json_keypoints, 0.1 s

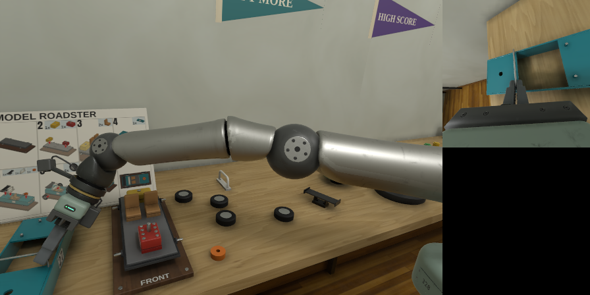R 864 55 903, 38 51 -77, 40 -85 -36, 3. Base. Camera 504 402 1250, 10 -95 -31, -99 -11 3
{"arm": {"points": [817.4, -5.3, 995.8, 859.0, 65.3, 907.4, 868.2, 45.6, 899.0]}, "base": [0.0, 0.0, 0.000]}

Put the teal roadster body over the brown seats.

{"arm": {"points": [814.3, -5.7, 1003.8, 856.4, 63.7, 914.8, 864.4, 46.6, 907.6]}}
